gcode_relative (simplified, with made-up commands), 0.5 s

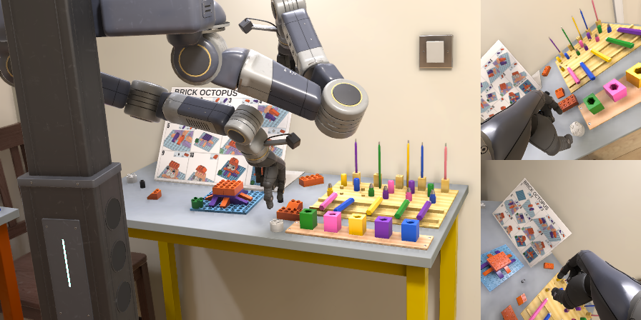R 398 -320 312, 0 0 -100, 99 17 0, 9, tips 15 30 124, 15 64 126, 6 43 74, -10 40 66, -22 40 59. L 255 -306 77, 0 1 -100, -99 15 0, 28, tips 15 -17 124, 15 -76 125, 6 -44 75, -10 -40 66, -21 -39 60. Base. Camera -1179 -675 600, 92 29 -27, 28 -96 -7

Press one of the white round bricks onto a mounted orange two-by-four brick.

T1 G91 G1 X0.3 Y0.3 Z0.0 A0.0 B0.0 C0.0 S8.3
T2 G91 G1 X-3.0 Y-2.1 Z-9.5 A0.0 B0.0 C0.0 S27.9
